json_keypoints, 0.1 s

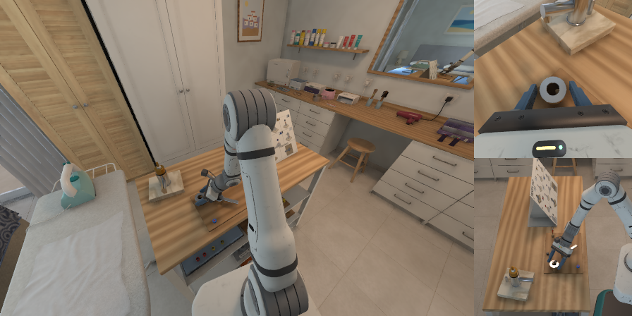R 511 121 45, 30 64 -71, 90 -43 -1, 65. Base. Camera 4 120 683, 72 -27 -64, -35 -94 0
{"arm": {"points": [475.1, 44.8, 129.9, 472.3, 139.5, 44.8, 549.2, 102.9, 44.3]}, "base": [0.0, 0.0, 0.000]}

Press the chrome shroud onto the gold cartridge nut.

{"arm": {"points": [474.6, 44.9, 117.2, 472.1, 139.6, 32.1, 548.9, 103.0, 31.7]}, "base": [-0.1, 0.0, 0.000]}
